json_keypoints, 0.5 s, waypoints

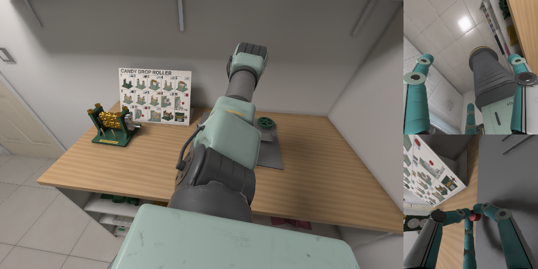R 162 -674 47, 58 -65 -49, -33 36 -87, 12, tips 0 -9 142, 16 4 146, -16 4 146. L 452 11 433, 0 0 -100, 0 -100 0, 142, tips 0 82 147, 71 -41 147, -71 -41 147. Base. Head -80 42. Camera 39 -86 584, 13 -73 -67, -98 -18 0
{"right": {"points": [92.7, -596.4, 106.2, 167.7, -680.1, 61.3, 157.2, -668.8, 33.6], "thumb": [0.0, -8.5, 142.3], "index": [16.0, 4.4, 145.6], "middle": [-15.8, 4.3, 145.8]}, "left": {"points": [452.2, 10.5, 552.7, 452.0, -70.3, 432.5, 452.0, 91.8, 432.8], "thumb": [0.0, 82.0, 146.6], "index": [71.1, -41.0, 146.5], "middle": [-71.1, -41.0, 146.5]}, "base": [0.0, 0.0, 0.000], "head": [-1.394, 0.734]}

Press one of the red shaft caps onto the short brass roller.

{"right": {"points": [92.7, -596.2, 157.4, 165.9, -677.8, 107.5, 159.2, -670.6, 90.0], "thumb": [0.0, -7.8, 142.3], "index": [3.9, 1.8, 140.4], "middle": [-3.0, 1.8, 140.6]}, "left": {"points": [452.1, 10.7, 552.8, 452.0, -70.2, 432.7, 452.0, 91.9, 432.9]}, "base": [-0.2, 0.1, 0.000], "head": [-1.392, 0.734]}
